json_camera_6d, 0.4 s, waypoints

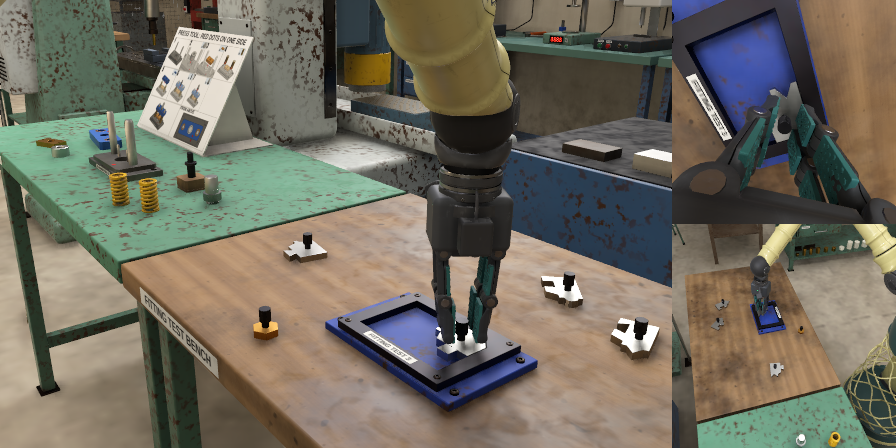R 139 104 752, 1 94 34, 100 -1 0, 22. Camera 406, -1 -94 -35
{"arm": {"position": [0.139, 0.104, 0.752], "rotation": [-0.006, -0.343, 0.939, 1.000, -0.010, 0.003], "gripper": 0.022}}

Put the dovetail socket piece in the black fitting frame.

{"arm": {"position": [0.162, 0.060, 0.738], "rotation": [0.015, -0.344, 0.939, 1.000, -0.004, -0.018], "gripper": 0.022}}
